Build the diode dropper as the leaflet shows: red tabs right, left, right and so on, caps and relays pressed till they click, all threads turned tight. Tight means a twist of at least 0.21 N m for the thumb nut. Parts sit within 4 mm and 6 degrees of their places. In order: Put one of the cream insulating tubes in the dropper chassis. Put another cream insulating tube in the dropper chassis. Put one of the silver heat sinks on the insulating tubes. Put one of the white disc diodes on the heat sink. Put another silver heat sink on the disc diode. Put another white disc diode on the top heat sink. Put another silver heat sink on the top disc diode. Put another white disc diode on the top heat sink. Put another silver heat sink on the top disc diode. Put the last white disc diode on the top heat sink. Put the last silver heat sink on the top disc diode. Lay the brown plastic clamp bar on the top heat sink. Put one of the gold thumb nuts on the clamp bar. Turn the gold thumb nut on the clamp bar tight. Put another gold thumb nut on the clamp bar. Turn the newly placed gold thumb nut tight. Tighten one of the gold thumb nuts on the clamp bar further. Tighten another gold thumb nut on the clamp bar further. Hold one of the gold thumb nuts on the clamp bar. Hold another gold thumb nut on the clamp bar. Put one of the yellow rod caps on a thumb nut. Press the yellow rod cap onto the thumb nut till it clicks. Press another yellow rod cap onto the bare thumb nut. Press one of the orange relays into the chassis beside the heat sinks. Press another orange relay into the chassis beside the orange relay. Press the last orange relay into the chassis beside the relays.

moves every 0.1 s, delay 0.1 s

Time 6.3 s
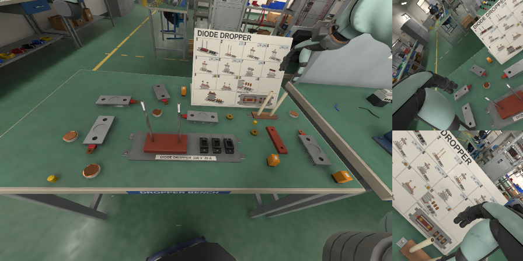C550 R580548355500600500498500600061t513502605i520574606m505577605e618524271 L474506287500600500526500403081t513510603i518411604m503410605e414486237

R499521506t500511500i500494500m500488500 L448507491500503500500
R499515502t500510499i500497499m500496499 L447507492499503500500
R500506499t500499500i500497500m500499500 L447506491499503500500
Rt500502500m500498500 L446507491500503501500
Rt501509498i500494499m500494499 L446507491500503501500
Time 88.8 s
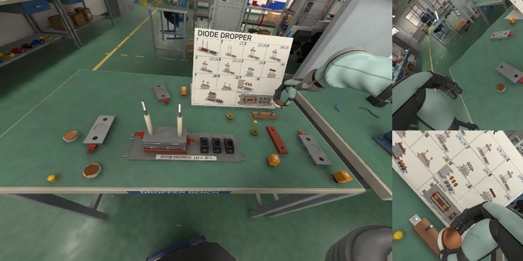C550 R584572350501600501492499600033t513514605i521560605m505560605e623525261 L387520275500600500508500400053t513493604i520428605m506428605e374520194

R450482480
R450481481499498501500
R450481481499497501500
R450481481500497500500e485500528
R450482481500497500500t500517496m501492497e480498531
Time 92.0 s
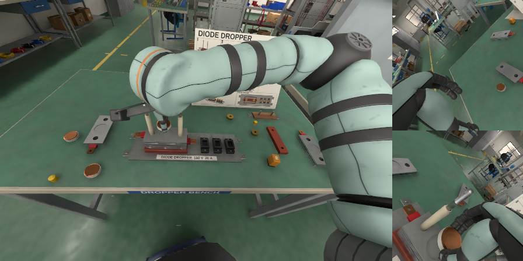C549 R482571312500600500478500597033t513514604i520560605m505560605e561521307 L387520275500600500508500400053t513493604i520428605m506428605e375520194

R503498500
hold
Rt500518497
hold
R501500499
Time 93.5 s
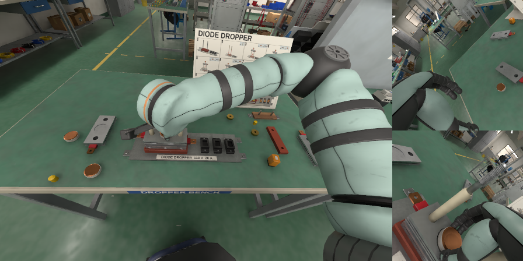C549 R483581313502600503477498597033t512514604i520560605m505560605e559527309 L387520275500600500508500400053t513493604i520428605m506428605e375520194

hold
hold
R501498500
hold
R501499499
hold
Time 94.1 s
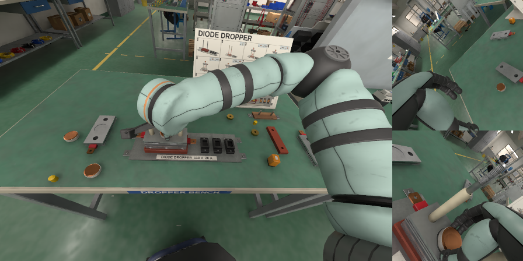C549 R483581313502600502477498597033t512514604i520560605m505560605e560527308 L387520275500600500508500400053t513493604i520428605m506428605e375520194

R501498499
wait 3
Rt502517497
R501499499t501508499i500496499m500496499
R502500499t500499500i500501500m500501500
R502500499
Rt500498500i500502500m500502500
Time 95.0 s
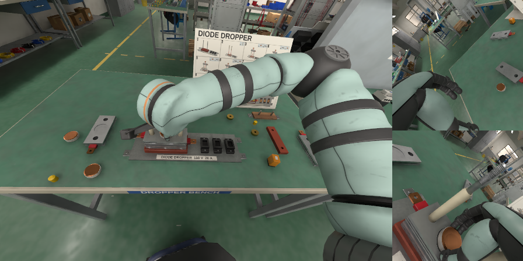C549 R483581313502600503477498597035t512513604i520561605m505560606e560526309 L387520275500600500508500400053t513493604i520428605m506428605e375520194

Rt500498500i500502500m500502500
Rt500496500i500503500m500503500
Rt500491500i500509500m500510500
Rt501489500i500509500
Rt501490500
Rt501498500
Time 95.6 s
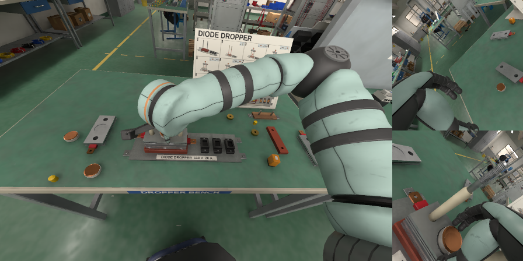C549 R483581313502600502477498597054t512504604i520571606m505571606e560527309 L387521275500600500508500400053t513493604i520428605m506428605e375520194

Rt500503500
Rt500505500
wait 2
R501493499
R501486499
R501477499
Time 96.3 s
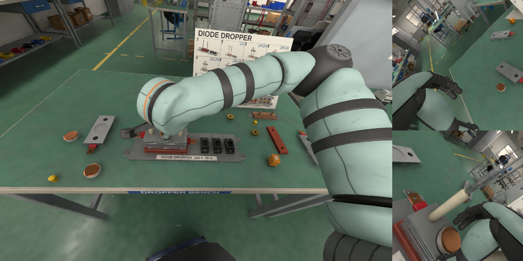C549 R483579313502600503477498597053t513506604i520572605m505572606e560526308 L387520275500600500508500400053t513493604i520428605m506428605e375520194

R501468500
R502460500
R502454499
R507451500
R515451502500499500500
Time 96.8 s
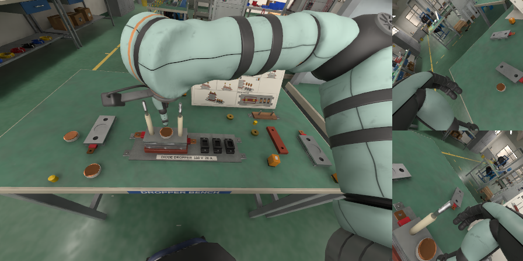C549 R484559313502600503477498597053t513506604i520572605m505572606e562515304 L387520275500600500508500400053t513493604i520428605m506428605e375520194

R526458504500498500500e526492492
R536466506499497500500
R544475508499496500500
R547481509500495500500
R549483509500495500500
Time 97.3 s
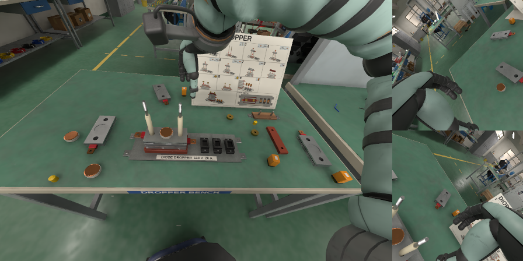C549 R501541316501600502471498596053t513506604i520572605m505572606e579510298 L387521275500600500508500400053t513493604i520428605m506428605e374520194

R549484508499496499500
R549484508499496499500
R549484509499496500500
R549484509499496500500
R548484508499496500500
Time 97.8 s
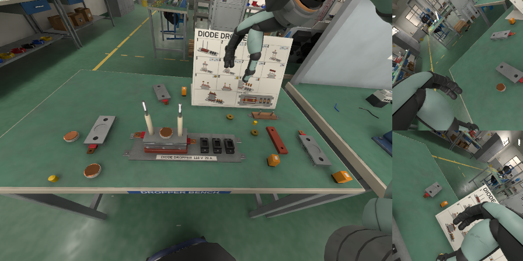C549 R528532321500600501463499593053t513506604i520572605m505572606e602516287 L387521275500600500508500400053t513493604i520428605m506428605e374520194

R548484508500496500500
R548484508500495499500
R547484508499496499500
R545484508499496500500
R538486506500496500500
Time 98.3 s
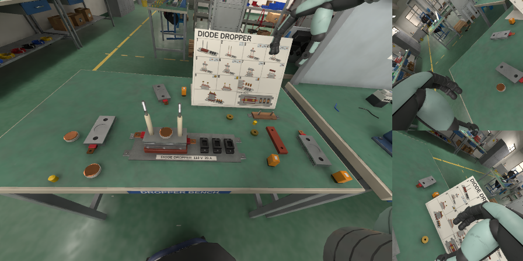C549 R554524326500600500455500589053t513506604i520572605m505572606e616520273 L387521276500600500508500400053t513493604i520428605m506428605e374520194

R529490504
R517494503500499499500
R506496501
R501498499
hold
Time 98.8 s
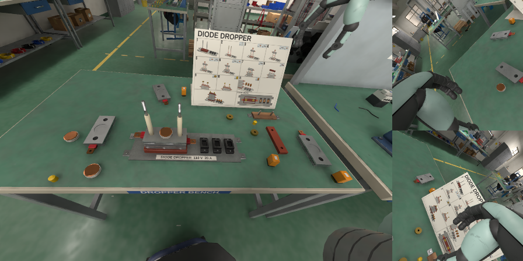C549 R564520328500600500452500588053t513506604i520572605m505572606e619521268 L387521276500600500508500400053t513493604i520428605m506428605e374520194

hold
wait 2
R499499499
hold
hold
R500498498
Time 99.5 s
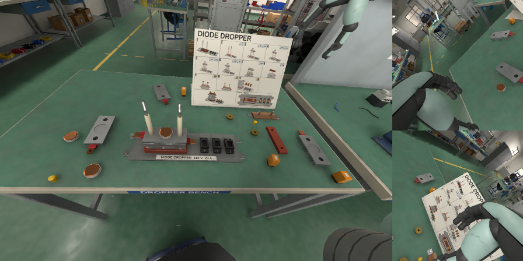C549 R564521328500600500452500588053t513506604i520572605m505572606e619521268 L387521276500600500508500400053t513493604i520428605m506428605e374520194

B504502494
B515508480
B529514464
B539518450
B545521442
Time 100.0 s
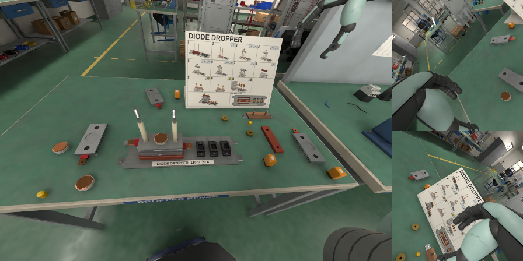C549 R564521329500600500452500588053t513506604i520572605m505572606e617521271 L386520276500600501508501400053t513493604i520428605m506428605e375521192

B546522441
B541519447
B531515460
B517508477
hold
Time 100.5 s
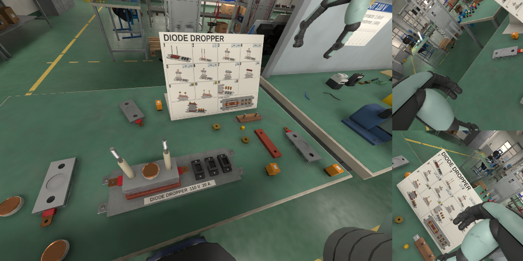C550 R564520327501600499452501588053t513506604i520572605m505572606e620520266 L387521275501600500508500400053t513493604i520428605m506428605e376520191

hold
hold
hold
hold
hold
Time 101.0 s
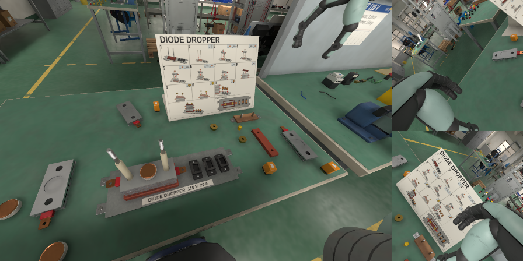C549 R564520328500600500452500588053t513506604i520572605m505572606e619521268 L387521276500600500508500400053t513493604i520428605m506428605e374520195

hold
hold
hold
hold
L504504504500502500500t500506500i500495500m500495500
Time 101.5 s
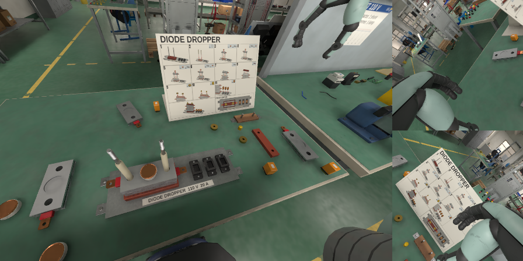C549 R564520328500600500452500588053t513506604i520572605m505572606e619521268 L387520276500600500508500400053t513493604i520428605m506428605e374520194

L509508509500504500500t500511500i500489500m500489500
L513513516500506500500
L517517522500509500500
L521521528500511500500
L523524532500512500500
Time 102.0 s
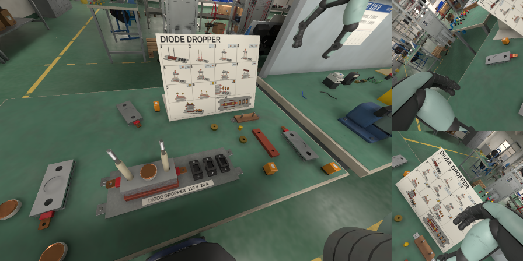C549 R564520328500600500452500588053t513506604i520572605m505572606e619521268 L393528284500600500496500400074t512504604i520417606m506417605e374520199

L524526534501513500500
L525527535501514500500
L525527535501513500500
L525526534501513500500
L526526534501513500500
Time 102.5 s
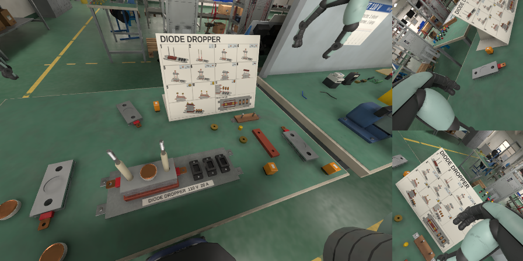C549 R564520328500600500452500588053t513506604i520572605m505572606e619521268 L407543304500600499472499404075t512504604i520417606m506417605e374522215

L525526535501513500500
L525527535501513499500e511512540
L525527535501513499500
L524526534501513500500
L524527535501514500500
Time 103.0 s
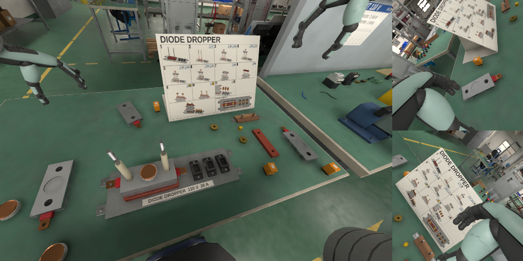C549 R564521328500600500452500588053t513506604i520572605m505572606e619521268 L421559323500600499448499414075t513504604i520417606m506417605e379529236

L525527535501513500500
L525526534501513500500
L523525532501512501500
L521526530501511501500
L517524524502509500500
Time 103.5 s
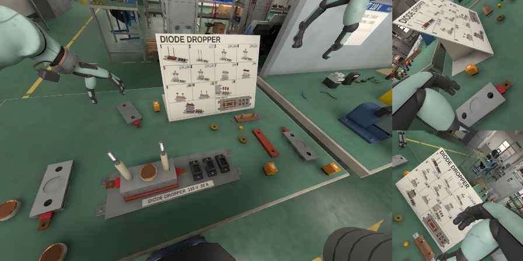C549 R564521328500600500452500588053t513506604i520572605m505572606e619521268 L434574342500600499429499430075t513504604i520417606m506417605e392540257

L512522517502507500500
L506519508
L502514502501501500500
L500507499
hold
